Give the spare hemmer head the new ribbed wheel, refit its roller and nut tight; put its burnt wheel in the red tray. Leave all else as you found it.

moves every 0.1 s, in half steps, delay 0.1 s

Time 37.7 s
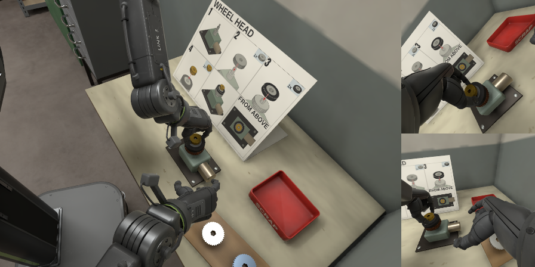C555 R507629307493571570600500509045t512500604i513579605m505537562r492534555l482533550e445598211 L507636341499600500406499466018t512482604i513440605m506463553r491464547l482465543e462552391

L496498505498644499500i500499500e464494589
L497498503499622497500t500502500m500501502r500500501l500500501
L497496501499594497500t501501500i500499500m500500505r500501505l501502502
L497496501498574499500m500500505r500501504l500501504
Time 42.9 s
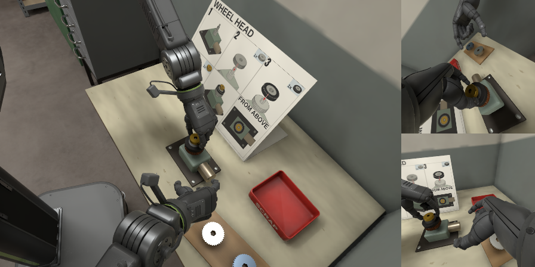C555 R507629307493571570600500509045t512500604i513579605m505537562r492534555l482533550e445598211 L507636341500600501445499584021t512484605i512437605m505463562r492466554l482467548e455553410

L496498505499596502500l500500501
L497500503500620500500t500497500i500503500r500500501l501501502
L496498500497638501500t500495500i500505500
L496498498496638500500t500495500i500505500e542542396
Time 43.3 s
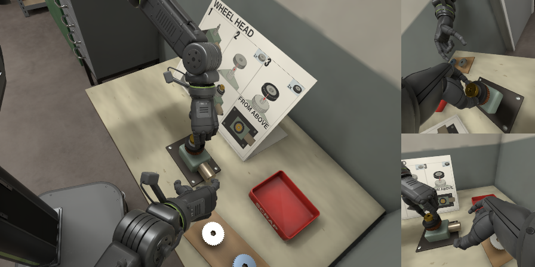C555 R507629308493571570600500509045t512500604i513579605m505537562r492534555l482533550e445598211 L507636342500600502497498600019t513483605i512438605m505464562r492466555l482467550e454571412

L494498498495598502500t500497499
L496496498497540501500t501492498i502509498m500500498r500500498l500499499
L497496501500468500500t501485496i503514496m500500497l500500498e492488525
L497498501503410499500t500481494i502515495r500500497l501500498
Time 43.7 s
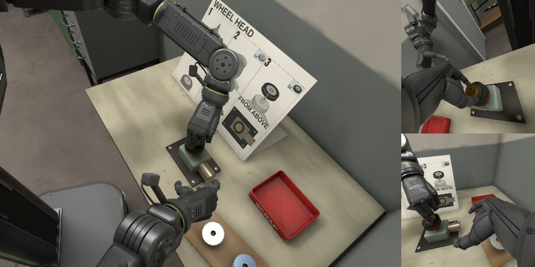C555 R507629307493571570600500509045t512500604i513579605m505537562r492534555l482533550e445598211 L507636341499600499543501590015t514481604i513443605m505464561r492466555l482467549e459576400

L497498503503374499500t500480494i501515495m500500497l501500498e465448587
L497496501501360498500r500500498l501500498
L498496499497376497500t502482495m500500497r500500498l500500498
L496496498494400498500t503483495i503516495r500500498l500500498e495390502
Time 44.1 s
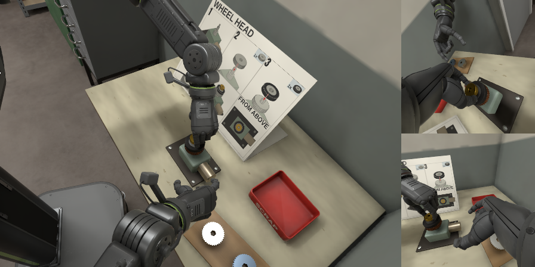C555 R507629308494571570600500509045t512500604i513579605m505537562r492534555l482533550e445598211 L507636341499600503478497598013t512479604i512442605m505464558r492467552l483467547e455569411

L496496498494418498500e505384467
L496496500497426501500i502515496m500500498r500500498l500499498e509410458
L492498499499420502500e501480492
L494498499500404500500e497542518
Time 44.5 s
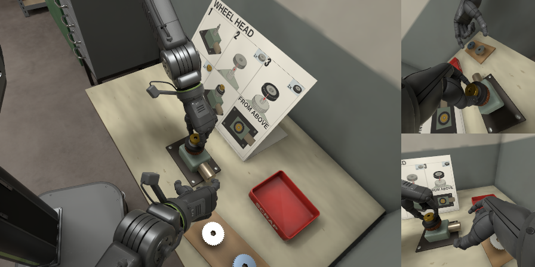C555 R507629307493571570600500509045t512500604i513579605m505537562r492534555l482533550e445598211 L507636341499600501435499576014t512480604i513443605m505464555r492467550l482467545e455552410

L497496501499386497500t504482495m500499498r500499498l500499499
L501494503498368495500
L502494501500358496500e531540444
L500496500502352496500t504484496i503518495r500499499l500499499e540514411
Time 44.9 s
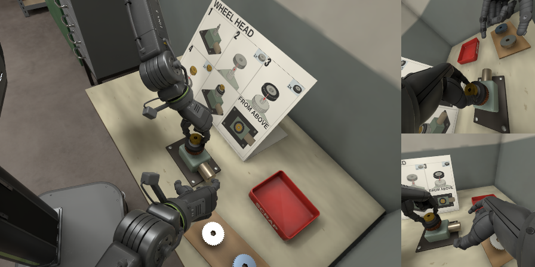C555 R507629308493571570600500509045t512500604i513579605m505537562r492534555l482533550e445598211 L506636341498600500403498524013t512478604i512441605m505463553r492466548l482465543e455559411

L498496499503350497500e544472371
L498498499503350497500e538450351
L498496499503368497500e526450357
L498494499503410497500t503482495i502516495r499499500
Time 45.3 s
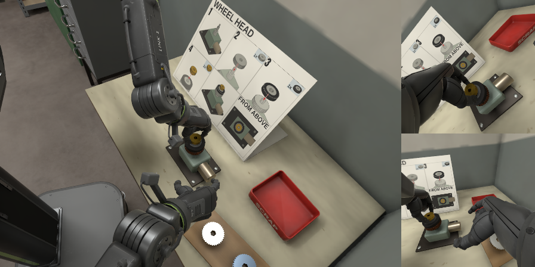C555 R507629307493571570600500509045t512500604i513579605m505537562r492534555l482533550e445598211 L507636341499600498417498444014t512479604i513442605m505463553r492465547l482465543e462557394

hold
L496496500502482501500
hold
hold
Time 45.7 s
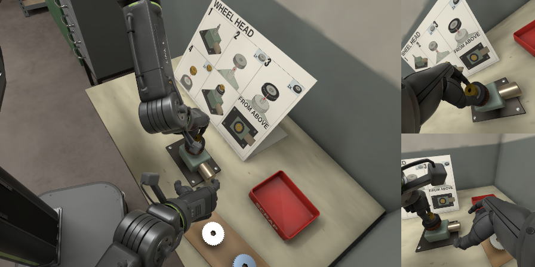C555 R507629307493571570600500509045t512500604i513579605m505537562r492534555l482533550e445598211 L507635341501600499436500423014t511479604i512442605m505463553r491464547l482465542e463553383

L497498501502504501500t504485496i502514496
L497498501500518500500t502494499i501506499
L497498501500556500500t500501500i500501500e493494541
L497498501500598500500t499501500i500499500
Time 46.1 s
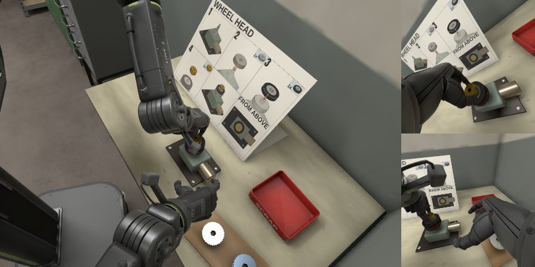C555 R507629307493571570600500509045t512500604i513579605m505537562r492534555l482533550e445598211 L507635341500600500432500426015t512479604i512441605m505463553r491464547l482465542e463553383

L496498500500628500500t499502500i500499500e477500603
L495498502500642500500t499502500i500498500e468532632
L495498502500648500500t499502500i500497500e460542633
L496498505498646499500t500502500i500498500
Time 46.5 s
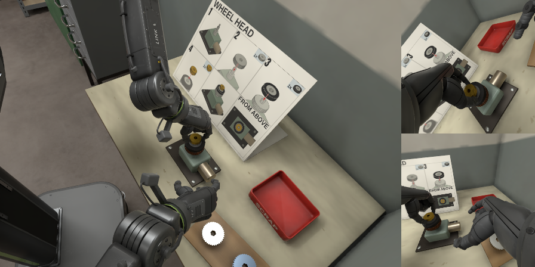C555 R507629307493571570600500509045t512500604i513579605m505537562r492534555l482533550e445598211 L507636341499600500401499486018t511482605i512439605m505463553r491464547l482465542e460553397

L498498504499628497500t500502500m500501503r500500501l500501503
L499498502496608498500t501501500m500501506r500502505l500501502e483468523
L497498501496592498500t501501500m500501506r500501504l501502504
L501496503496582498500i501500500m500500505l500501502e500460485
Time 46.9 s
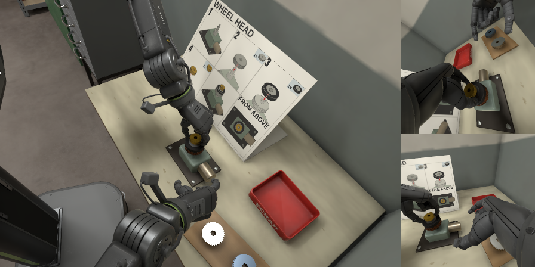C555 R507629308493571570600500509045t512500604i513579605m505537562r492534555l482533550e445598211 L506636341499600501416498554020t512484605i512437605m505464557r491466550l481466545e455554410

L504492502497574497500m500500504r500500502l501502503e497506507
L504492502497570497500e492566534
Re500502500 L502496501498570499500r500500502l501501502e487610545
L498498504497574501500r500500502
